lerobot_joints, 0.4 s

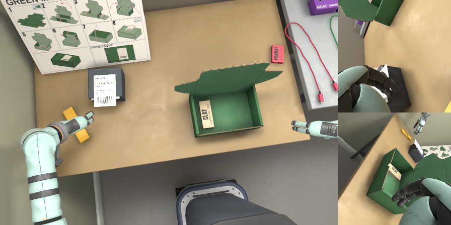R joints 26 62 -15 127 101 -89 2, 403 -228 995, 17 -12 -98, 35 94 -5, 63, tips 13 1 104, 17 77 105, 3 77 105. L joints 33 64 -20 65 118 -74 -69, 545 475 920, 34 18 -92, -35 94 5, 48, tips 12 -9 104, 18 -70 106, 3 -70 105. Torso joints 292. Base. Camera 354 203 1810, 20 -3 -98, -15 -99 0
{"right_j1.pos": 25.7, "right_j2.pos": 61.8, "right_j3.pos": -15.1, "right_j4.pos": 126.8, "right_j5.pos": 101.3, "right_j6.pos": -89.0, "right_j7.pos": 2.2, "right_grip.pos": 79, "right_thumb_x.pos": 12.7, "right_thumb_y.pos": 1.2, "right_thumb_z.pos": 104.4, "right_index_x.pos": 17.3, "right_index_y.pos": 77.1, "right_index_z.pos": 105.5, "right_middle_x.pos": 3.5, "right_middle_y.pos": 77.4, "right_middle_z.pos": 105.0, "left_j1.pos": 33.3, "left_j2.pos": 63.7, "left_j3.pos": -19.5, "left_j4.pos": 65.5, "left_j5.pos": 118.1, "left_j6.pos": -74.1, "left_j7.pos": -69.0, "left_grip.pos": 59, "left_thumb_x.pos": 12.5, "left_thumb_y.pos": -9.1, "left_thumb_z.pos": 104.3, "left_index_x.pos": 17.9, "left_index_y.pos": -69.7, "left_index_z.pos": 105.6, "left_middle_x.pos": 3.2, "left_middle_y.pos": -69.5, "left_middle_z.pos": 105.3, "t1.pos": 291.9, "forward.pos": 0.0, "left.pos": 0.0, "turn_left.pos": 0.0}

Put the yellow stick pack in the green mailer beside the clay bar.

{"right_j1.pos": 25.6, "right_j2.pos": 61.9, "right_j3.pos": -15.1, "right_j4.pos": 126.8, "right_j5.pos": 101.3, "right_j6.pos": -89.0, "right_j7.pos": 2.2, "right_grip.pos": 79, "right_thumb_x.pos": 12.8, "right_thumb_y.pos": 0.8, "right_thumb_z.pos": 104.1, "right_index_x.pos": 17.3, "right_index_y.pos": 77.2, "right_index_z.pos": 105.4, "right_middle_x.pos": 3.5, "right_middle_y.pos": 77.2, "right_middle_z.pos": 104.8, "left_j1.pos": 33.2, "left_j2.pos": 58.6, "left_j3.pos": -17.2, "left_j4.pos": 53.1, "left_j5.pos": 115.5, "left_j6.pos": -70.0, "left_j7.pos": -80.1, "left_grip.pos": 60, "left_thumb_x.pos": 12.5, "left_thumb_y.pos": -8.9, "left_thumb_z.pos": 104.3, "left_index_x.pos": 17.9, "left_index_y.pos": -69.5, "left_index_z.pos": 105.6, "left_middle_x.pos": 3.3, "left_middle_y.pos": -69.5, "left_middle_z.pos": 105.3, "t1.pos": 291.9, "forward.pos": 0.0, "left.pos": 0.1, "turn_left.pos": 0.0}
